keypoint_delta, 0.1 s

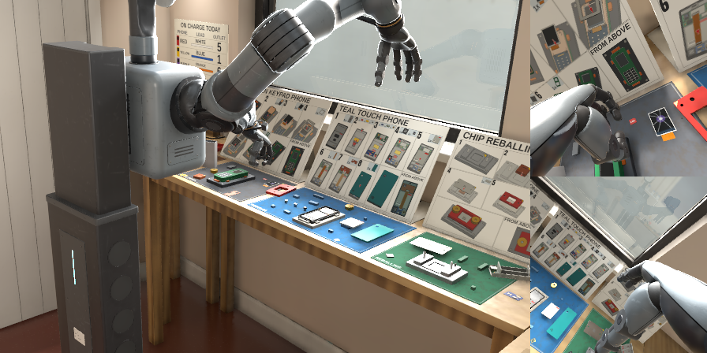R 312 230 1454, 0 100 1, 67 -1 75, 96, tips 17 -13 122, 29 106 123, 6 107 125, -18 107 121. L -3 617 1951, -8 99 -11, -55 -14 -82, 7, tips 17 -30 108, 25 -63 109, 6 -44 75, -13 -40 67. Base. Camera 667, 1 32 95, 100 -3 0

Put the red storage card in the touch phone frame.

R500500500 L498503498507504510512501518t500504500i500501500m500500499r500499500
